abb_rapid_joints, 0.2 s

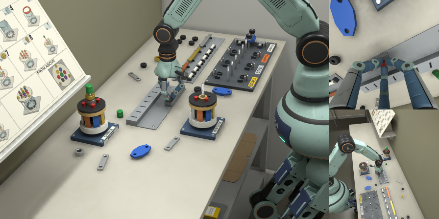R joints 21 29 109 5 35 -26, 423 -173 41, 0 0 -100, 100 1 0, 7, tips 0 -12 146, 10 5 146, -10 6 146. Torso joints 279. Base. Camera 636 1422 977, -10 -84 -52, -99 15 -4
MoveAbsJ [21.4,29.0,109.1,4.6,34.9,-25.5], vmax, fine, tool0;
g_MoveTo 7.4;
Set_thumb [0.0,-12.1,146.1];
Set_index [9.6,5.4,146.1];
Set_middle [-10.3,6.3,146.2];
Set_torso [279.4];
Set_base [0.0,0.0,0.0];

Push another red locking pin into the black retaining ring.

MoveAbsJ [21.3,25.0,109.9,4.2,38.1,-27.4], vmax, fine, tool0;
g_MoveTo 0.0;
Set_thumb [0.0,-4.7,142.3];
Set_index [-0.3,-0.6,140.3];
Set_middle [-0.1,0.5,140.5];
Set_base [0.0,-0.2,0.0];
